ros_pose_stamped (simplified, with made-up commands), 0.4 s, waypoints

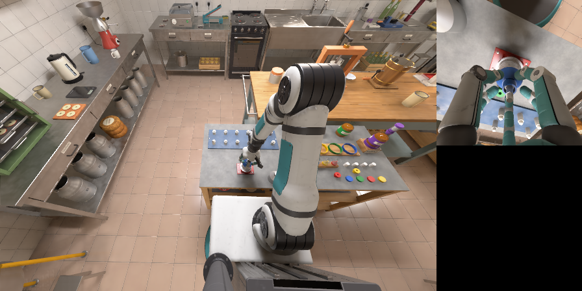R 444 14 111, 0 0 -100, 52 85 0, 43, tips 0 -29 147, 28 -9 146, 17 24 147, -18 24 147, -28 -9 146. Base. Camera 13 189 929, 55 2 -83, 3 -100 0
pose: {position: {x: 0.4441, y: 0.0138, z: 0.1109}, orientation: {x: -0.272, y: -0.962, z: 0.001, w: 0.001}}
gripper: {position: 0.0432}
thumb: {thumb_x: 0.0000, thumb_y: -0.0294, thumb_z: 0.1469}
index: {index_x: 0.0276, index_y: -0.0087, index_z: 0.1462}
middle: {middle_x: 0.0174, middle_y: 0.0241, middle_z: 0.1466}
ring: {ring_x: -0.0178, ring_y: 0.0237, ring_z: 0.1467}
little: {little_x: -0.0284, little_y: -0.0093, little_z: 0.1462}
base: {forward: 0.0000, left: 0.0000, turn_left: 0.000}

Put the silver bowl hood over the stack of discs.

pose: {position: {x: 0.4443, y: 0.0137, z: 0.1180}, orientation: {x: -0.272, y: -0.962, z: 0.001, w: 0.001}}
gripper: {position: 0.0500}
thumb: {thumb_x: 0.0000, thumb_y: -0.0332, thumb_z: 0.1464}
index: {index_x: 0.0315, index_y: -0.0105, index_z: 0.1463}
middle: {middle_x: 0.0195, middle_y: 0.0276, middle_z: 0.1469}
ring: {ring_x: -0.0197, ring_y: 0.0274, ring_z: 0.1468}
little: {little_x: -0.0320, little_y: -0.0108, little_z: 0.1465}
base: {forward: 0.0001, left: 0.0004, turn_left: 0.000}
